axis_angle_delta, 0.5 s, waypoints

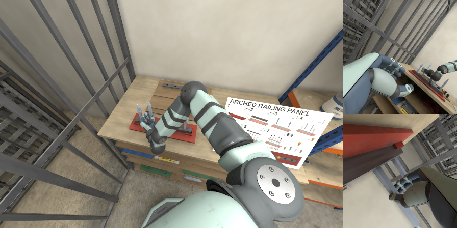R 558 -162 107, 73 -68 0, 67 72 -16, 7, tips 13 30 105, 18 50 105, 3 48 106, -10 46 102. L 52 267 118, 38 -92 2, -91 -38 -15, 29, tips 12 -19 104, 18 -60 106, 3 -60 105, -11 -60 102. Base. Head -30 52. Camera 117 -37 687, 54 -31 -78, -50 -86 0

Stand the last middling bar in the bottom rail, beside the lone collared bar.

right position: 0.0 0.0 -0.6; gripper: 0.0; thumb: -0.1 1.5 -0.5; index: 0.0 -0.8 -0.3; middle: 0.0 -0.5 -0.2; ring: 0.1 -0.3 -0.1
left position: 0.0 0.0 0.0; gripper: 2.8; thumb: 0.0 0.0 0.0; index: 0.0 0.1 0.0; middle: 0.0 0.0 0.0; ring: 0.0 0.0 0.0
base: 0.0 0.0 0.0
